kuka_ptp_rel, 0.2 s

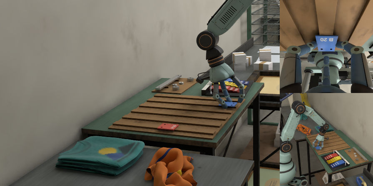R joints -6 8 118 0 62 125, 298 39 28, -34 -1 -94, -46 -87 17, 53, tips 0 -36 147, 31 19 147, -28 16 146. Torso joints 130. Base. Camera -177 1688 559, 45 -85 -27, -89 -45 -7

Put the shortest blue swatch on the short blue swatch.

PTP_REL {A1 0.00, A2 -0.08, A3 0.01, A4 0.00, A5 0.06, A6 0.00}
GRIP(34.8)
SET_thumb({thumb_x 0.0, thumb_y 4.0, thumb_z -0.8})
SET_index({index_x -3.3, index_y -2.3, index_z -0.3})
SET_middle({middle_x 3.2, middle_y -1.3, middle_z -0.7})
